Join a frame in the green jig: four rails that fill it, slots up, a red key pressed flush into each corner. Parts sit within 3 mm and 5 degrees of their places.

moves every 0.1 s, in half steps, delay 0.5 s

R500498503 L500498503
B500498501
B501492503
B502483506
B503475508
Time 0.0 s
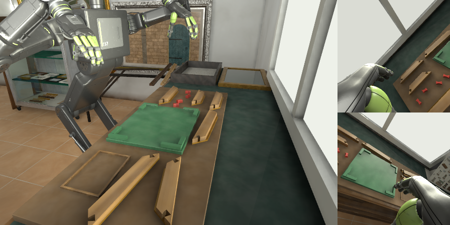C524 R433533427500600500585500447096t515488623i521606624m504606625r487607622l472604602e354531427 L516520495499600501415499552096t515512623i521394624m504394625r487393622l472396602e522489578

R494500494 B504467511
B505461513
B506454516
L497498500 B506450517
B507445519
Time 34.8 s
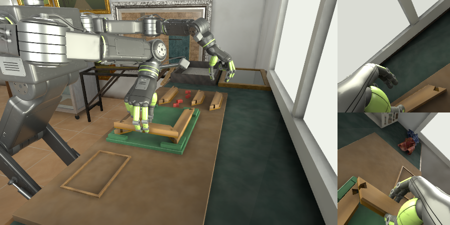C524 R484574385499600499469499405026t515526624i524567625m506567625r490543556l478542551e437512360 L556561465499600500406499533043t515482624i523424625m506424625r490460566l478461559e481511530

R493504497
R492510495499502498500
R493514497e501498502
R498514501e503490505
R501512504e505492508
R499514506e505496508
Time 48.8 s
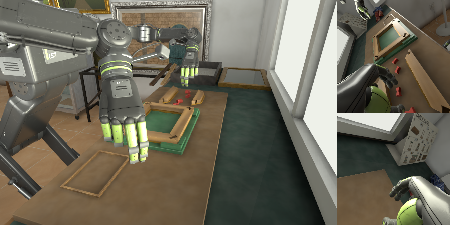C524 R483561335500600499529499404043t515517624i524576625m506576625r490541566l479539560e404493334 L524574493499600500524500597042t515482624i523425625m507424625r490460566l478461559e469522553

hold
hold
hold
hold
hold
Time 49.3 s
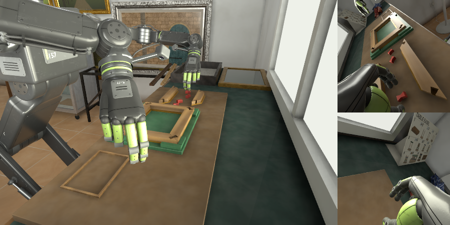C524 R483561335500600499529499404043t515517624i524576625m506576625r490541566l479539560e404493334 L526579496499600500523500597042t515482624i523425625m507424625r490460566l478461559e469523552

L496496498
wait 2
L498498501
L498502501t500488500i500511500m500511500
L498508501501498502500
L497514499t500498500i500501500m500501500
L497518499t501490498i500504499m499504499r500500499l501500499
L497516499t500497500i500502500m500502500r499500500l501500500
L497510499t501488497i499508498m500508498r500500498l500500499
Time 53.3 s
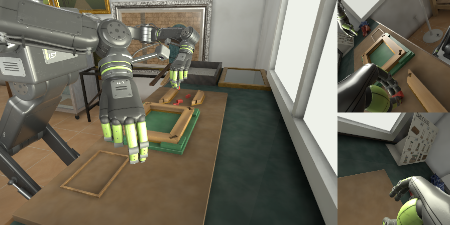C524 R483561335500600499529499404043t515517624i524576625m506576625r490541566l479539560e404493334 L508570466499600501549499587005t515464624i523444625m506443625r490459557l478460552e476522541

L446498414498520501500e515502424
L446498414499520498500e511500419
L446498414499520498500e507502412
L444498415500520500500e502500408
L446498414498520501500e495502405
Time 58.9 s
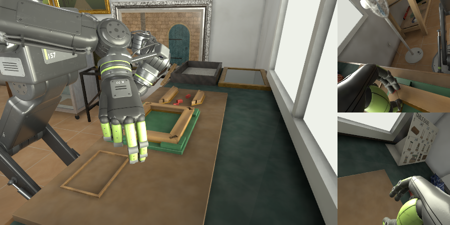C524 R482560335500600499529499404043t515517624i524576625m506576625r490541566l479539560e404493334 L467577394499600500589501546017t515470625i523439624m506438624r490460566l479461559e476527475

L506524506i501492503m501494503
L504508507i501491503m501493503
L505490508502498496500i501491503
L514472525501486497500i501492502m500495502
L525458546499472498500i500498500m500498500e530478569
L538464566500464500500i500504499m499503499e532478589
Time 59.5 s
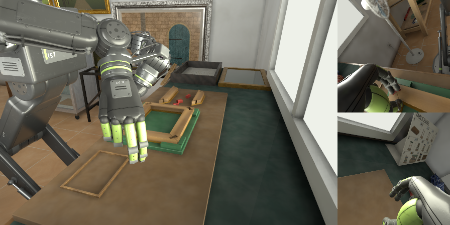C524 R482561335500600499529499404043t515517624i524576625m506576625r490541566l479539560e405493334 L467577394499600499589502546016t515470625i523440624m506439624r490460566l479461559e476527474

L545480576500462500500
L546494575500462500500i500504499m500503499
L548498574500462500500
L548498574500464500500
L548498574500464500500e498496585
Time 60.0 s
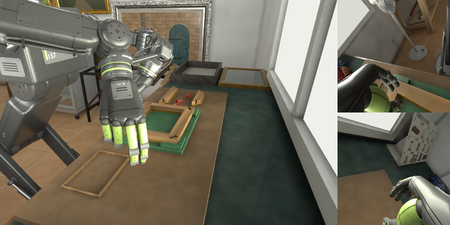C524 R483561335500600499529499404043t515517624i524576625m506576625r490541566l479539560e404493334 L473571402500600500579500561023t515470625i524432627m507433627r490460566l479460559e481523488

L548498574500462500500e494490583
L549498575500462500500e489494581
L549498575500464500500e485494576
L549500575500462500500e482496571
L548500574500462500500e481494565
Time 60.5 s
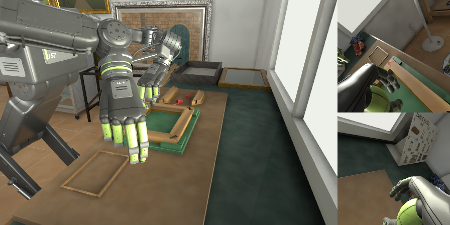C524 R483561335500600499529499404043t515517624i524576625m506576625r490541566l479539560e404493334 L487570422500600500553500585019t515470625i524436626m507436626r490460566l479460559e483523513

L547504572500464500500e479494559
L545516569500464500500e477502553
L538530559500466500500e477506546
L523536540500472500500
L509532518500480500500
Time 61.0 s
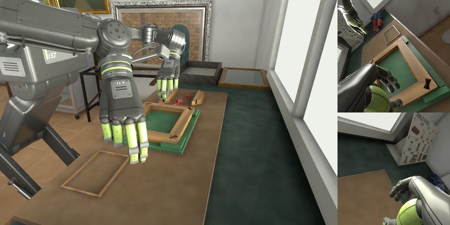C524 R483561335500600499529499404043t515517624i524576625m506576625r490541566l479539560e404493334 L500570442500600500520500598019t515470625i524436626m507436626r490460566l479460559e479521534

L501518504
L500506500500498500500
hold
hold
hold
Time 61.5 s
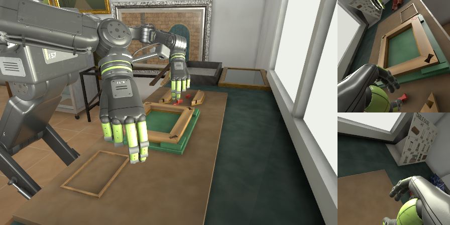C524 R483560335500600499529499404043t515517624i524576625m506576625r490541566l479539560e404493334 L509578455500600500492500600019t515470625i524436626m507436626r490460566l479460559e474522545

hold
L497496499
hold
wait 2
L499504498
L499512498500498500500
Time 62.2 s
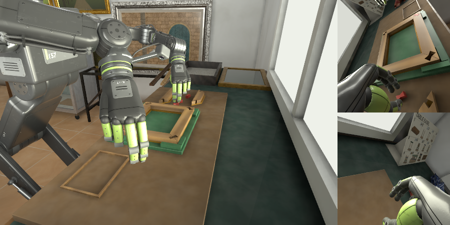C524 R483561335500600499529499404043t515517624i524576625m506576625r490541566l479539560e404493334 L509579455499600500491500600019t515470625i524436626m507436626r490460566l479460559e474523545

L500516500
L499516503
L498514501
L498510501
hold
hold
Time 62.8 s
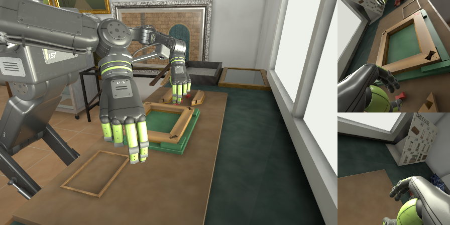C524 R483561335500600499529499404043t515517624i524576625m506576625r490541566l479539560e404493334 L509581455499600500490499600019t515470625i524436626m507436626r490460566l479460559e474524544

hold
Lt500495500i499506500m500506500
L498498501
Lt500495500i500506500m500506500
Lt500495500i500506500m500506500
Lt500495500i500506500m500506500
Lt501497499i500502499m500502499
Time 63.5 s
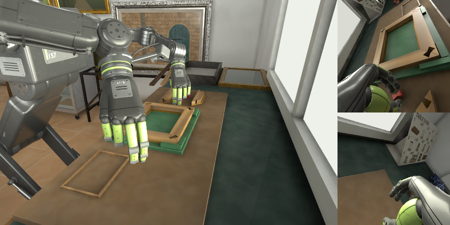C524 R483561335500600499529499404043t515517624i524576625m506576625r490541566l479539560e404493334 L509583455499600500490500600019t515470625i524437626m507436626r490460566l479460559e474525544

Lt501492497i499503498m499503497r500500498l500500499
Lt502487495i499504497m499505496r500500497l500500497
L498490501i499505498r500500497
L497470499r500500497l501499497
L496450486500496500500t501489496r500500497
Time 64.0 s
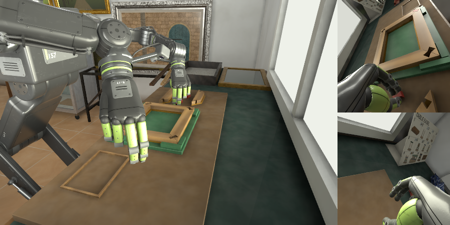C524 R483561335500600499529499404043t515517624i524576625m506576625r490541566l479539560e404493334 L509583455500600500490500600006t515466625i524444627m507444627r490460566l479460559e474525544

L495438463500492500500i498506498r500500497l501499498
L493444438502488499500
L492466415502486499500r500500497l500500498e531480434
L490486401500488500500e531486423
L491494398500488500500r500499498l500500498e529490412
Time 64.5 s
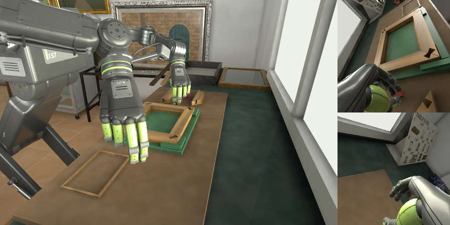C524 R483561335500600499529499404043t515517624i524576625m506576625r490541566l479539560e404493334 L509580454499600500490500599005t515464624i524444625m506444625r490460562l479460556e474523544

L491496398500486500500
L489496400500486500500
L489496399499486498500r499499499l500499499
L489498399499486498500
L490498401499488498500
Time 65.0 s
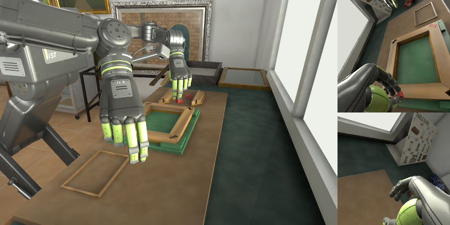C524 R483561335500600499529499404043t515517624i524576625m506576625r490541566l479539560e404493334 L508570434499600501479499598005t515464624i523444625m506444625r490460558l479459553e482518526

L491498398499488498500r500499499e489494392
L491500403499486498500e483492397
L491504406499486498500
L493514423500488500500
L495516448499492498500
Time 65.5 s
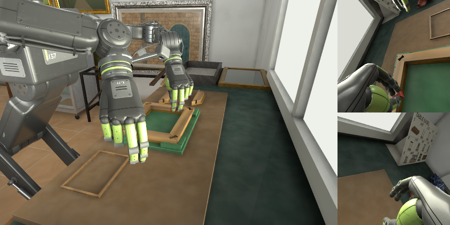C524 R483561335500600499529499404043t515517624i524576625m506576625r490541566l479539560e404494334 L506570405499600502466498594005t515464624i523444625m506444625r490458557l478458551e484518500

L498516475499496498500
hold
L499500503
hold
hold
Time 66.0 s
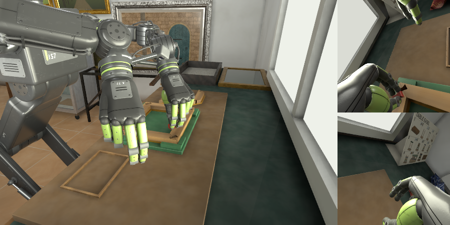C524 R483561335500600499529499404043t515517624i524576625m506576625r490541566l479539560e404493334 L504572381499600502456498590005t515464624i523444625m506444625r490458556l478458551e478518476

hold
hold
hold
hold
L499500503501498502500t500489497m500504498r500499499
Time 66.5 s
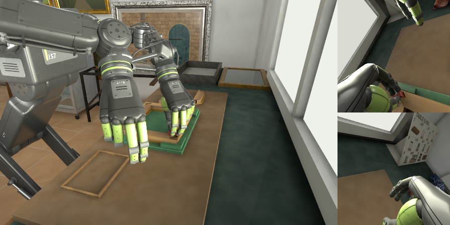C524 R483561335500600499529499404043t515517624i524576625m506576625r490541566l479539560e404493334 L504574379499600502455498589005t515464624i523444625m506444625r490458556l478458551e477519475

L501502502502498506500
L501504502
L499504503
L498504504
L498506504
hold
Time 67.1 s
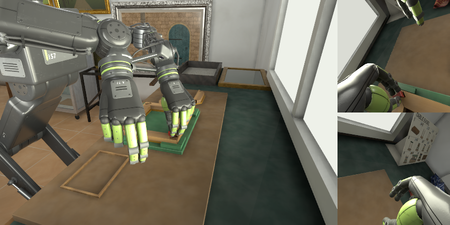C524 R483561335500600499529499404043t515517624i524576625m506576625r490541566l479539560e404493334 L504575378497600502454497589005t514464624i523444625m507443625r490457556l478458551e477520474

hold
hold
Lt501494498i500503499m500503499
Lt500499500i500500501m500501500
Lt500502500i500498500m500498500
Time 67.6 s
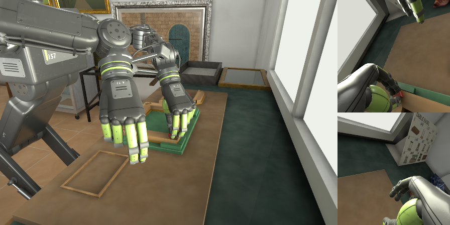C524 R483561335500600499529499404043t515517624i524576625m506576625r490541566l479539560e404493334 L504576379497600502454496589005t514464624i523444625m507443625r490457556l478458551e477521474

Lt500504500i500496500m500496500
Lt500506500i500492500m500493500r500501502l500501501
Lt501504500i500494500r500503503l500501503
Lm500497500r500502506l500501503
Lr500501504l501501506
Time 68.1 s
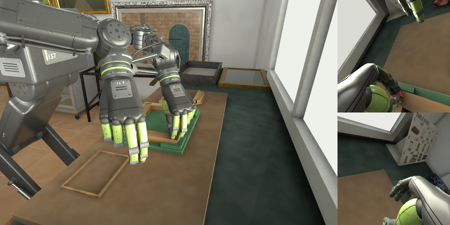C524 R483561335500600499529499404043t515517624i524576625m506576625r490541566l479539560e404493334 L504576379497600502454496589008t514466625i523443626m507442626r490457556l478458551e477521473

L496494505499500498500
L495490510497500495500m499500500r500500502l501501504
L490488518r500500502l500500502
L486492526r500500502l500500501
L488500525r500500502l500500501
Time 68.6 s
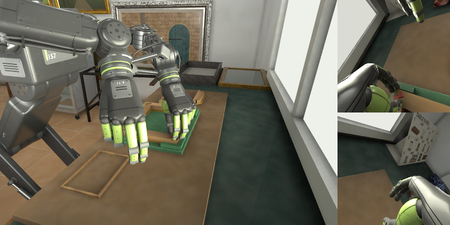C524 R483561335500600499529499404043t515517624i524576625m506576625r490541566l479539560e404493334 L504576379497600502454496589019t515470624i523436626m507436625r490460561l478460555e477521474

L493506514r500500502
L498512504r500500502
L498516501
L498520504500500500500e498506497
L499528506i501498500
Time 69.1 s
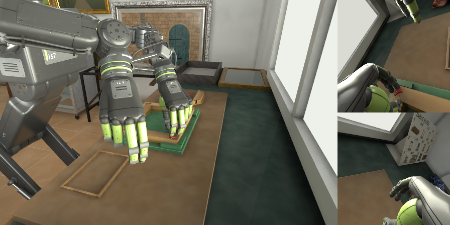C524 R483561335500600499529499404043t515517624i524576625m506576625r490541566l479539560e404493334 L502575383499600501454499589019t515471624i523436626m506436625r490460564l479460559e479520480

L499530506
Li501496501m501497501
Lm501496502
Li501495503
Li501494503m501495503
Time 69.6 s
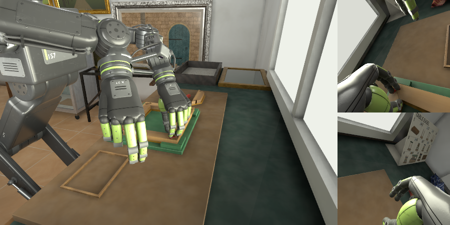C524 R482560335500600499529499404043t515517624i524576625m506576625r490541566l479539560e404493334 L502577382500600499454501589017t515471624i523439624m506438624r490460566l479461560e479521480

L495518508i502493503m501494503
L495502508
L497482521i502492502m500495503
L502462544m500496502
L508456571500502500500i499500500m499500500
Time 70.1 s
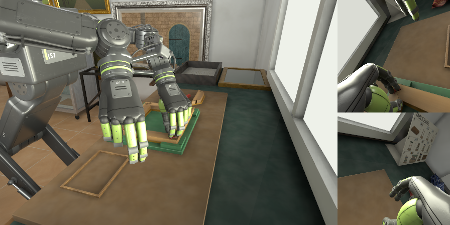C524 R482560335500600499529499404043t515517624i524576625m506576625r490541566l479539560e405493334 L502577382500600498454502589016t515471624i523440624m506438624r490460566l479461560e479521480

L511470593i499504499m499503498e521484587
L512488602500502500500i499504499e515492593
L513496604501502502500m500502499e509496597
L512500602501504502500e502498594
L514498601
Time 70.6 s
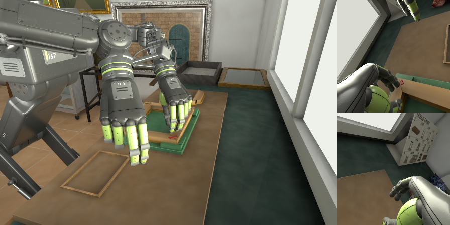C524 R483561335500600499529499404043t515517624i524576625m506576625r490541566l479539560e404493334 L503571391499600500455499589023t515471624i525432627m507433627r490460566l479461560e482518489

L514496601
L512500602501502502500
L514498601
L514498601500502500500
L514500601500504500500e468496583
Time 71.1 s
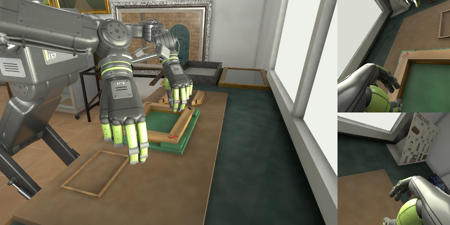C524 R483560335500600499529499404043t515517624i524576625m506576625r490541566l479539560e404493334 L507570418499600500457500590020t515471624i524436626m506436625r490460566l479461560e484516515

L514500601e465492578
L513506597
L511522591501502502500
L509534568
L505538537
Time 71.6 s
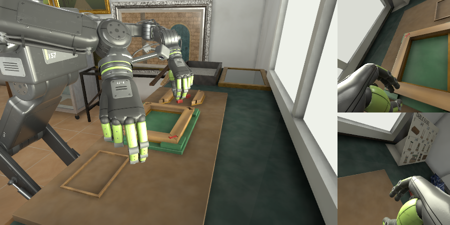C524 R483561335500600499529499404043t515517624i524576625m506576625r490541566l479539560e404493334 L511570446499600500459499591020t515471624i524436626m506436625r490460566l479461560e477516540

L502528513
L499512503
hold
hold
hold
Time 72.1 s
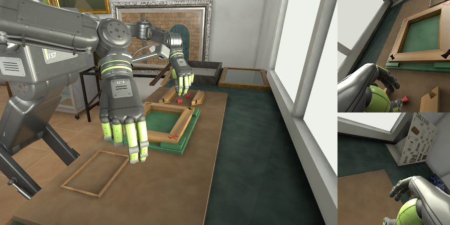C524 R483560336500600499529499404043t515517624i524576625m506576625r490541566l479539560e404493334 L513577466499600500460499592020t515471624i524436626m506436625r490460566l479461560e469518554

hold
hold
L499498498
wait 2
L497498499
hold
L497502499
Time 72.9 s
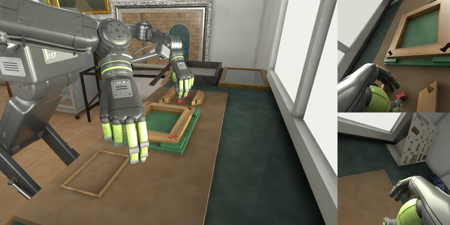C524 R483561335500600499529499404043t515517624i524576625m506576625r490541566l479539560e404493334 L514578466499600501460499592020t515471624i524436626m506436625r490460566l479461560e469519554

L497508499499502498500
L497514499
L498516501
L500516500
L500512500
L498506501502500499500
hold
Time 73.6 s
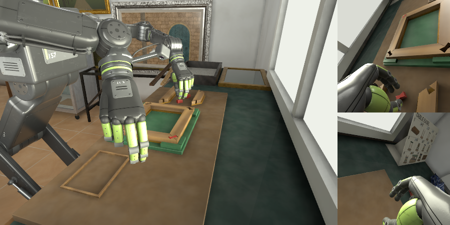C524 R483561335500600499529499404043t515517624i524576625m506576625r490541566l479539560e404493334 L513580466499600500461499592020t515471624i524436626m506436625r490460566l479461560e469520553

hold
hold
Lt500495500i500506500m500505500
hold
Lt500495500i500507500m500505500
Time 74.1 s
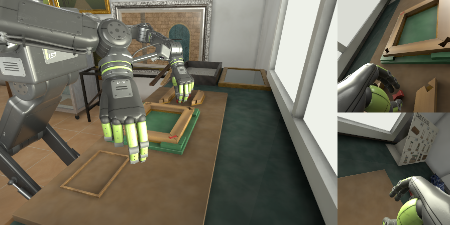C524 R483561335500600499529499404043t515517624i524576625m506576625r490541566l479539560e404493334 L514583466500600501461499592020t515471624i524436626m506436625r490460566l479461560e469521553

Lt500495500i500507500m500505500
Lt500495500i500507500m500505500
Lt500498499i499503499m500501499
Lt501494498i498504498m500502498r500500499l500500499
Lt501489496i498505497m500504497r500500497l500500497
Lt502487496m500505498l501500497
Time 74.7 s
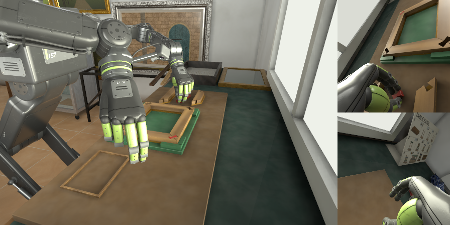C524 R483561335500600499529499404043t515517624i524576625m506576625r490541566l479539560e404493334 L514583466500600501461499592009t515466625i524442626m506441625r490460566l479461560e469521553

Li499506498r500500497
L497490499r500500497l501499498
L497474499i499507498m499505498l500500498
L488454493r500500497l500500498
L472438483500498500500l500500498e503474501
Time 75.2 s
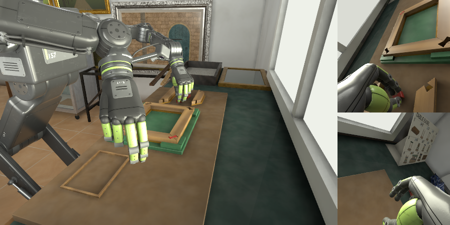C524 R483561335500600499529499404043t515517624i524576625m506576625r490541566l479539560e404493334 L514583466500600501461499592005t515465624i524445626m507443625r490460564l478461558e469521553

L451442470500496500500r500499497l500499498e505474497
L431462457500496500500e507484493
L419482450500496500500r500499498l500499498e515494478
L415492446501496502500
L417500447499496503500
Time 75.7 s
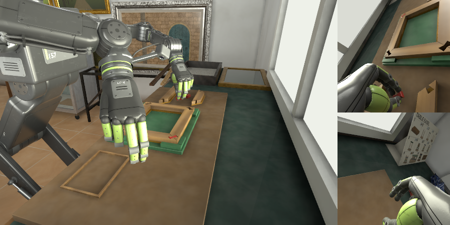C524 R483561335500600499529499404043t515517624i524576625m506576625r490541566l479539560e404493334 L512577465500600501460499592005t515464624i524445626m506443625r490460560l479460555e469518553

L421504449498496501500r499499499l500499499
L436514461
L456520474500498500500
L477518486
hold
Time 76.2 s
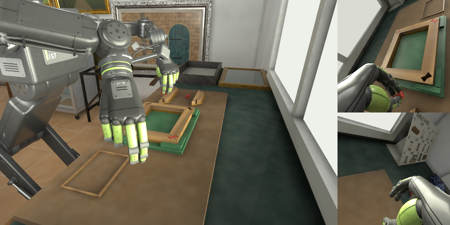C524 R483561335500600499529499404043t515517624i524576625m506576625r490541566l479539560e404494334 L493570452499600501457499590005t515464624i524445626m506443625r490459557l478459552e473516548

hold
hold
hold
hold
hold
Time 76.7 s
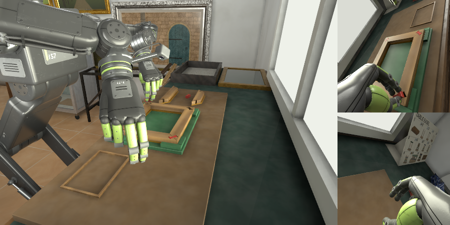C524 R483561335500600499529499404043t515517624i524576625m506576625r490541566l479539560e404494334 L481574444499600501455499589005t515464624i524445626m506443625r490458556l478458551e476520542

L499498503
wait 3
L501502497503492498500
L502504496508486497500
L501504497
L500504500
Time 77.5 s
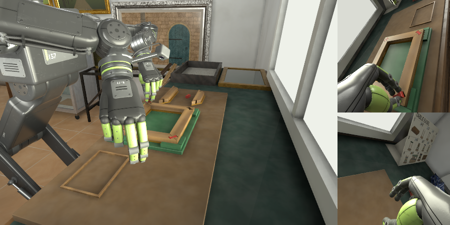C524 R483561335500600499529499404043t515517624i524576625m506576625r490541566l479539560e404494334 L481574444499600501455499589005t515464624i524445626m506443625r490458556l478458551e476520542

L498506501
L498508501
L498506501
hold
hold
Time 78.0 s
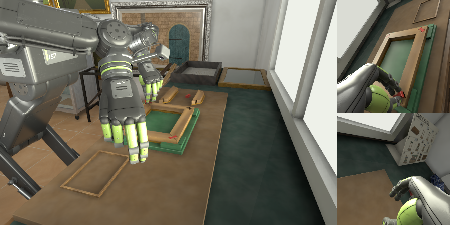C524 R483561335500600499529499404043t515517624i524576625m506576625r490541566l479539560e404494334 L482575443500600504450496586005t515464624i524445626m506443625r490458556l478458551e477520539

Lt501494498i499503499m500502499
Lt500499500i500499500m500500501
Lt500502500i500498500m500498500
Lt500504500i500495500m500496500
Lt500506499i501489500m500493499r500501502l500501501
Li500489500m500495500r501503503l501502505
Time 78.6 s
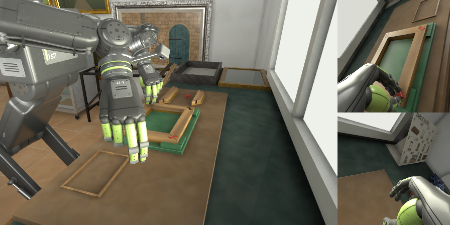C524 R483561335500600499529499404043t515517624i524576625m506576625r490541566l479539560e404494334 L482576443500600504450497586005t515465624i524445626m506443625r490458556l478458551e477521539

Lt500501500i500490500r500501506l500501503
Lr500500504l501502503
L498496504498498501500r500500503l501502503
L494490509494500502500r500500502
L489488517493500500500i500501500r500500502l500500502
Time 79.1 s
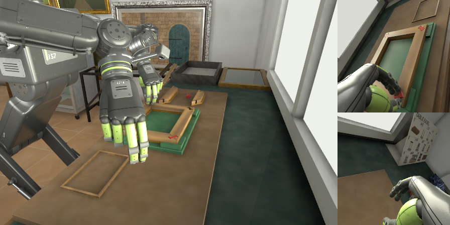C524 R483561335500600499529499404043t515517624i524576625m506576625r490541566l479539560e404494334 L482576443500600504450496586017t514470624i524439625m506437625r490459557l478459552e477521539

L485492524i500504500r500500502l500500502
L486500523r500500502
L492506513r500500502
L497512502
L499516498
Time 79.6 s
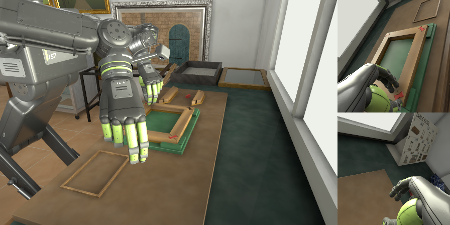C524 R483561335500600499529499404043t515517624i524576625m506576625r490541566l479539560e404494334 L481575444499600502449498586021t515470624i524432625m506436625r490460563l479461557e476521542

L498520501
L498528504
L497528507m500497502
L497528507i501496502
Li501495503m501495503
